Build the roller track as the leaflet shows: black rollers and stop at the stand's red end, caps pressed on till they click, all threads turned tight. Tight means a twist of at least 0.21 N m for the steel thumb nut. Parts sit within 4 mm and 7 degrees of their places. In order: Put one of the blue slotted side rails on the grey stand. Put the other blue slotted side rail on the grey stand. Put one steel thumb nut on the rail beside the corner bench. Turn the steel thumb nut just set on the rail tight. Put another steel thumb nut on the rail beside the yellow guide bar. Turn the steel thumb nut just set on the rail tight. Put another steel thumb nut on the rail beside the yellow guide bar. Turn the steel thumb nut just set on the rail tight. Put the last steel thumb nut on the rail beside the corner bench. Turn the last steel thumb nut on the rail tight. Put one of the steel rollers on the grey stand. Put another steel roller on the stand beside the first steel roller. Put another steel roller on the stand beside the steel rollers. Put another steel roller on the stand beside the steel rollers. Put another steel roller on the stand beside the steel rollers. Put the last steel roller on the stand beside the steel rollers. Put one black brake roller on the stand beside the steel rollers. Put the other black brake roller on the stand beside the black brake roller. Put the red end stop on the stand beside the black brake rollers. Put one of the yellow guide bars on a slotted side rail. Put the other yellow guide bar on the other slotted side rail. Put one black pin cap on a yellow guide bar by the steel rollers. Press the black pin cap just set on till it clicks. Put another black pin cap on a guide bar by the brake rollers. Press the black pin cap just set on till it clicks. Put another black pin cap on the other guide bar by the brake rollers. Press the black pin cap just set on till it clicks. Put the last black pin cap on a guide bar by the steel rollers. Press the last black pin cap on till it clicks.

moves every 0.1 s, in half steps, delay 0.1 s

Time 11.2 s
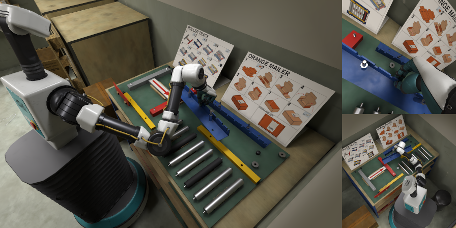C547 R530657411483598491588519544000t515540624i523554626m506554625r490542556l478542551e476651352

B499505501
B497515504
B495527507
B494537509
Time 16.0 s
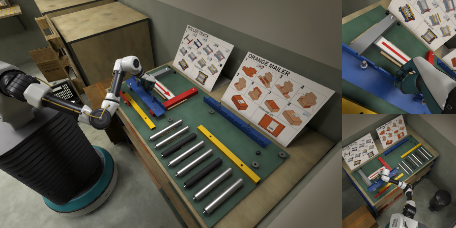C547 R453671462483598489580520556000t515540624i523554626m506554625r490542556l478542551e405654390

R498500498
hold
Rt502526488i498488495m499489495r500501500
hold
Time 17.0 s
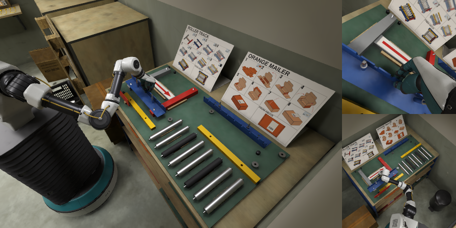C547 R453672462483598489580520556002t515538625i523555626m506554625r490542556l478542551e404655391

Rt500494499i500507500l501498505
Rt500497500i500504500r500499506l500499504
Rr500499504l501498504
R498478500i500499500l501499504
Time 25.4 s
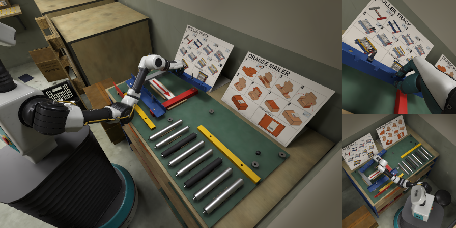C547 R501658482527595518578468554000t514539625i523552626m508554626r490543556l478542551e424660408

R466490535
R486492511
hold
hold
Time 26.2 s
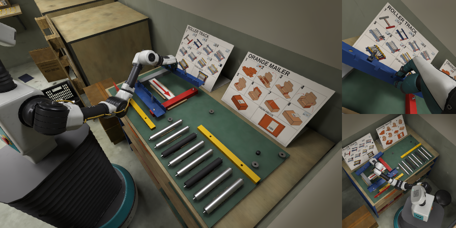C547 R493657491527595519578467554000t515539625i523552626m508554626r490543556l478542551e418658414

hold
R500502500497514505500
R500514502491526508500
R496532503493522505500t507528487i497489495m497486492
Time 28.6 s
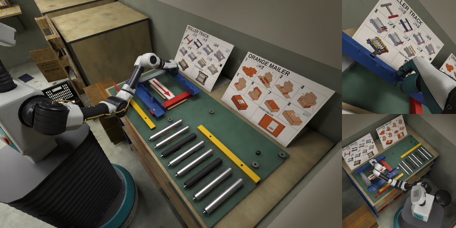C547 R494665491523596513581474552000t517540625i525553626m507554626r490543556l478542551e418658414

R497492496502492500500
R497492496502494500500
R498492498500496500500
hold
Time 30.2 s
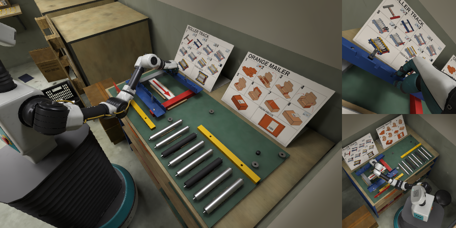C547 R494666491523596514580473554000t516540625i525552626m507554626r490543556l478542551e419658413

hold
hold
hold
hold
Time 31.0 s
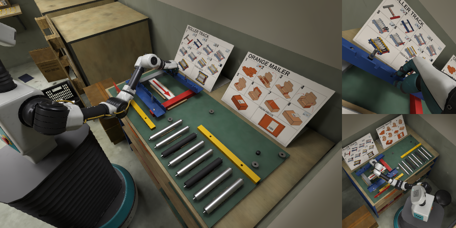C547 R494666491523596514580473554000t516540625i525552626m507554626r490543556l478542551e419658413

hold
hold
hold
R498494498500502500500
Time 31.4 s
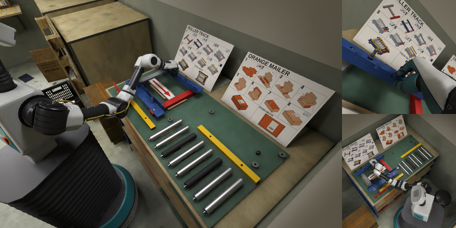C547 R494666491523596514580473554000t516540625i525552626m507554626r490543556l478542551e419658413

hold
R496492499500504500500
R496492499502504500500
R496492499502506500500
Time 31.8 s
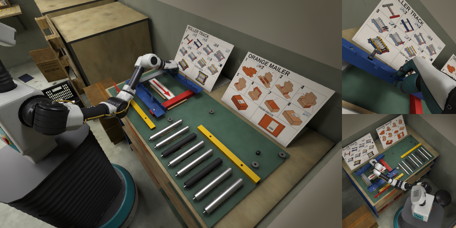C547 R494666491523596513581474553000t516540625i525552626m507554626r490543556l478542551e419658414

R498494498500506498500
R498494498500506498500t500527487m498487493
R496494499500506500500
R496494499500506500500
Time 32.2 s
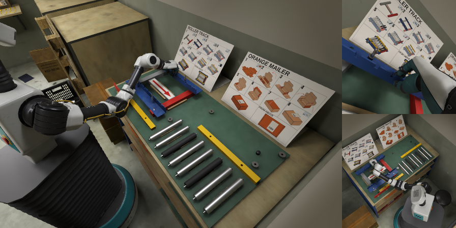C547 R494666491524596512583473549000t516540625i525552626m508554626r490543556l478542551e418658414

hold
R498494498502502500500
R498492498502504500500
hold
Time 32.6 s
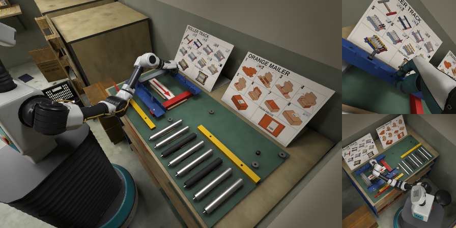C547 R494666491524596512585474546000t516540625i525552626m508554626r490543556l478542551e418657415

R496492499500500498500
hold
hold
R496498499
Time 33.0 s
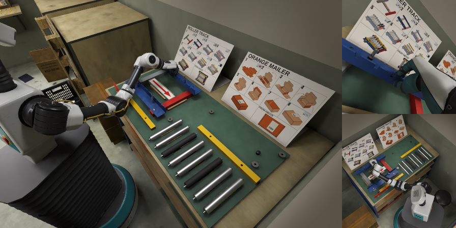C547 R494666491524596511585473546000t516540625i525552626m508554626r490543556l478542551e417657415

R494502499500498500500
R496504499
R496500499
R497500496
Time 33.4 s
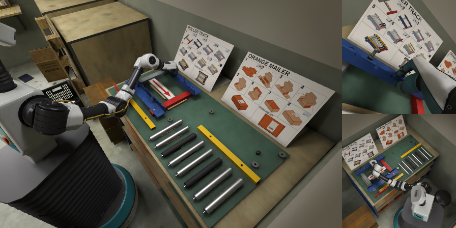C547 R494667491524596511584474547000t516540625i525552626m508554626r490543556l478542551e417658414

R498498498
R498498498
R498498500
R498498500t501527487i496489495
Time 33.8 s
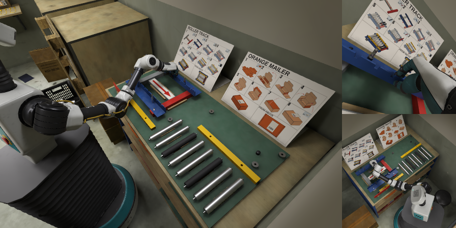C547 R494669491524596511585474546000t516540625i525552626m508554626r490543556l478542551e417658414

R498496500
R498494498
hold
hold
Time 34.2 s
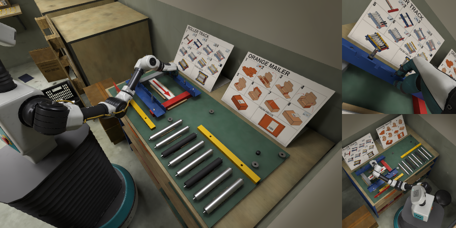C547 R494670491524596511585474546000t516540624i525552626m508554626r490543556l478542551e417659414

R498494498
hold
hold
R500492498i496489496m497486492
hold
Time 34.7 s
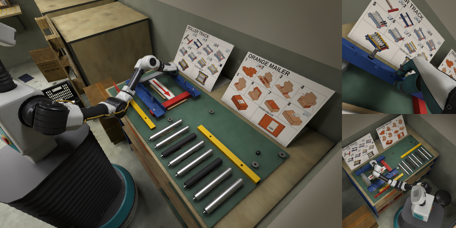C547 R494670491524596511585474546000t516540624i525552626m509554626r490543556l478542551e417659414

hold
R496494499
hold
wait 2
R496498499
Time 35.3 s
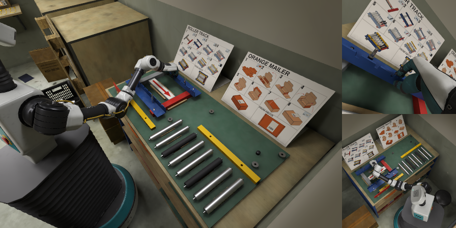C547 R494670491524596511585474546000t516540624i525553626m509554626r490543556l478542551e417659414

R496502499t502527488
R496502499
R498500498
R496500499
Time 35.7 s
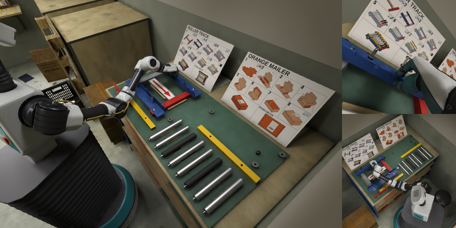C547 R494671491524596511584473546000t516540624i525553626m509554626r490543556l478542551e417659413

R495498497
Rt502527487m496485491
R498496498
hold
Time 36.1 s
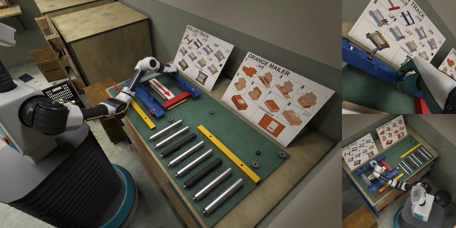C547 R494672491524596511584473547000t516540624i525553626m507554626r490543556l478542551e417660413

Rm503488493
R498494498
hold
Rm500486492
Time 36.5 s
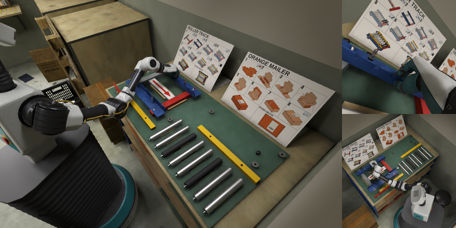C547 R494672491524596511584473547000t515540624i525552626m505555626r490543556l478542551e417659413

hold
R498496498t503523490i497490496m499488493
Rt501510497i499496499m500495498
Rt500499500i500501500m500501500
R496496499t500497500i500503500m500503500
Rt500496500i500504500m500505500
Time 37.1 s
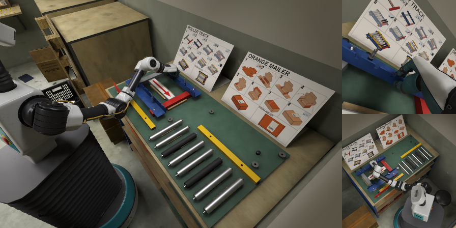C547 R494672491524596511584473546001t515539625i526554627m507555626r490543556l478542551e417659413

Rt500493500i499511499m500507500r500499502l500499503
Rt500493499m500504499r500498506
Rt500497499i498509497r500499505l501498506
Ri499502499r500499503l501499503
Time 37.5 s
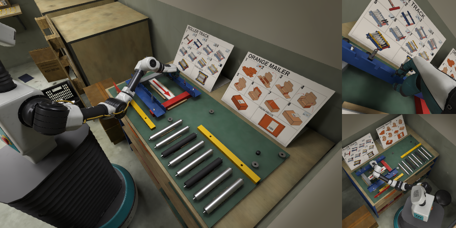C547 R494672491524596511585473546014t515532625i524560626m507562626r490542558l478541553e417659413

Rt500501500i500498500r500500502
Rr500500502l500500502
Ri500498500r500500502l500500503
R498494498r500500502l500500502
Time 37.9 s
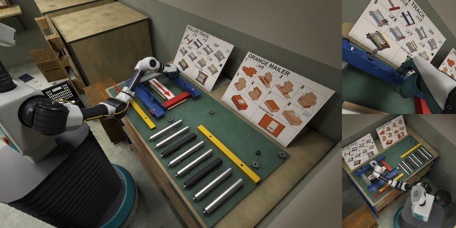C547 R494672491524596511584473546015t515532624i524562625m507561625r490541562l478540556e417659413

R493474495r500500502l500500502
R490448492t500496500i500505500m500505500
R497428484t500490500i500510500m500510500r500499501
R511420473500502502500r500499501l501499501
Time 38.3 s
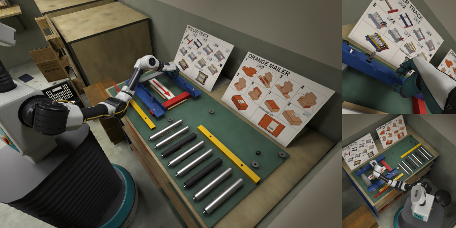C547 R493667490524596511584473546016t515531624i524562625m507562625r490541565l478540559e417659414

R534436453500506502500i500506500
R554462431498510502500
R563478421498510502500
R564478419500510502500
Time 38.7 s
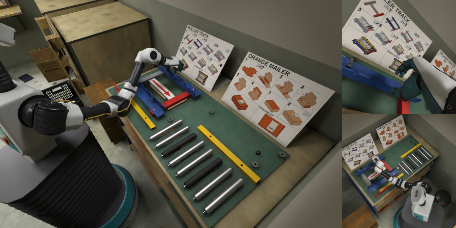C547 R500655481523597510587474543034t515522624i524571625m507571625r490540566l479539560e424656412

R561478422498510502500
R561478422499510504500
R563478421499510504500
R562478419498510502500
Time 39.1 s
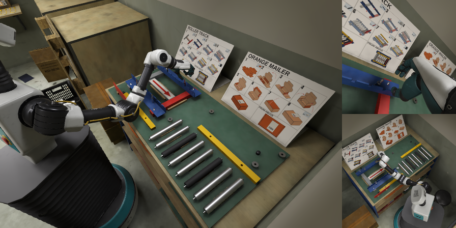C547 R514651463522597508590477537035t515522624i524572625m507571625r490540566l479539560e436655403

R562476419500510502500
R562478419500512502500
R561478422498512502500
R561478422498510502500
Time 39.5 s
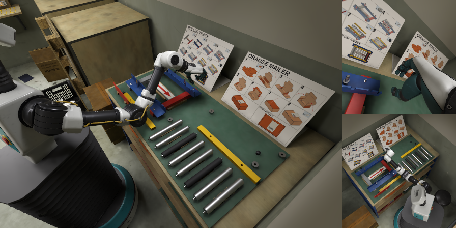C547 R528648446520598506593479529035t515522624i524572625m507571625r490540566l479539560e447652392

R563476421498510502500
R562476419500510502500
R560476420500510502500
R561478422498510502500
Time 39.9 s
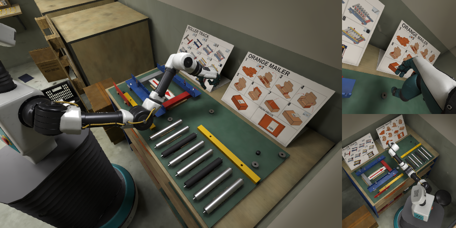C547 R542644429518598504596481522035t515522624i524572625m507571625r490540566l479539560e456646382

R556480429498510502500
R547482436500508500500
R527486460500506500500
R509492484
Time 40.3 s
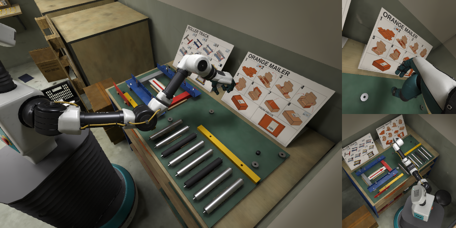C547 R555640414516599503597484516035t515522624i524572625m507571625r490540566l479539560e462638376

hold
hold
hold
hold
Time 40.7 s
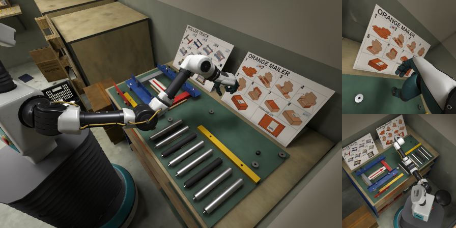C547 R556640412516599502598484515035t515522624i524572625m507571625r490540566l479539560e462637376

hold
R494494501
hold
R496496499
hold
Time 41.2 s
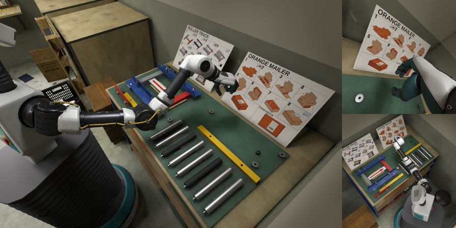C547 R556640412516599502598484515035t515522624i524572625m507571625r490540566l479539560e462637376

hold
B501498499
B506489493
B512475485
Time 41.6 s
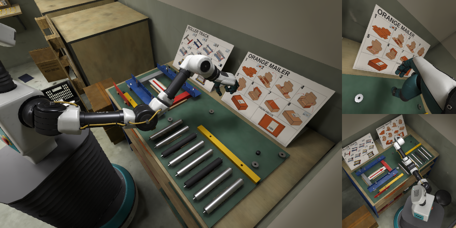C547 R556640411516599502598483514035t515522624i524572625m507571625r490540566l479539560e463637376

B518462478
B521453473
B522451471
B521455473
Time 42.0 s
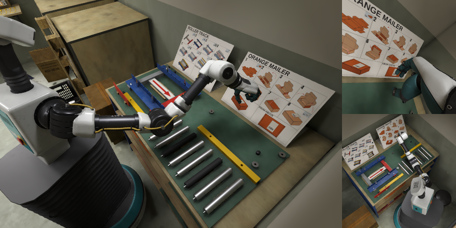C547 R579641394516599501598484507035t515522624i524572625m507571625r490540566l479539560e479637368

B517465478
B511477486
hold
hold
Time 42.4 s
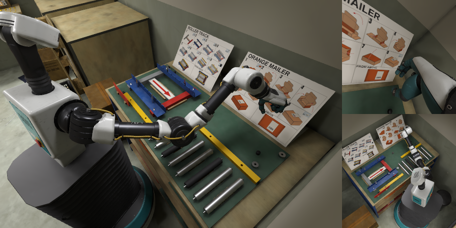C547 R596640380516599500599484502035t515522624i524572625m507571625r490540566l479539560e497638356

hold
hold
hold
hold
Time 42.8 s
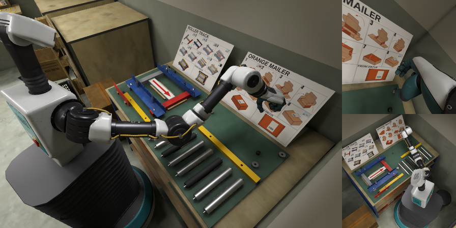C547 R594640380517599500599483502035t515522624i524572625m507571625r490540566l479539560e497637357

hold
hold
hold
hold
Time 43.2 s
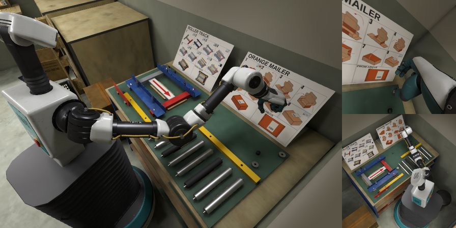C547 R595640380516599500599484502035t515522624i524572625m507571625r490540566l479539560e497637357

hold
R497504499
R498520501e503522501
R496540501498500501500e506544500
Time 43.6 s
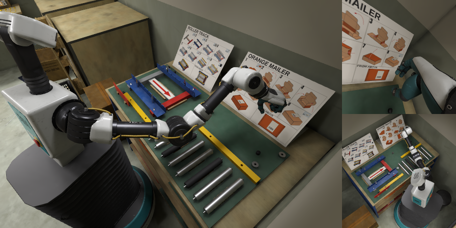C547 R595641380516599500599484502035t515522624i524572625m507571625r490540566l479539560e497638357

R497554503e508558498
R498544501e509554495
R497536499e510550493
R494524496e511544494
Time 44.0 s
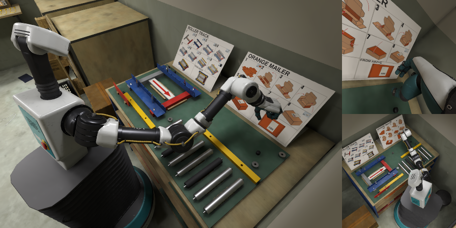C547 R595653381516599499599484502035t515522624i524572625m507571625r490540566l479539560e498649356

R494508496502500499500e514536498
R495494497
hold
hold
